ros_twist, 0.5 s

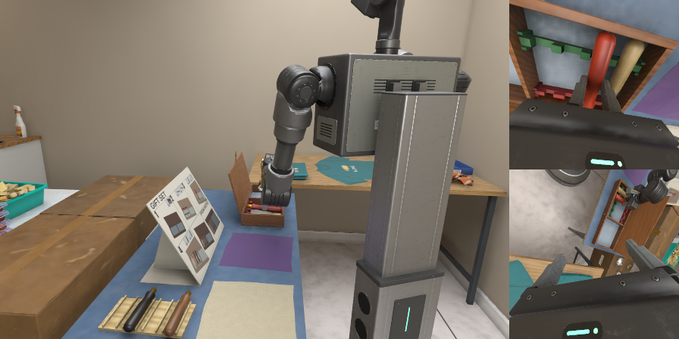R 677 -194 440, -14 43 -89, -28 85 45, 110. L 510 208 62, 5 13 -99, -93 36 0, 26. Base. Camera -805 635 622, 93 -26 -27, -27 -96 1

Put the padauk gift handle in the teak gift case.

right_twist: {linear: {x: 0.000, y: 0.000, z: 0.000}, angular: {x: 0.00, y: 0.00, z: 0.00}}
right_gripper: {position: 0.110}
left_twist: {linear: {x: 0.001, y: 0.003, z: -0.031}, angular: {x: -0.15, y: 0.07, z: 0.00}}
left_gripper: {position: 0.000}
cmd_vel: {linear: {x: 0.000, y: 0.000}, angular: {z: 0.000}}
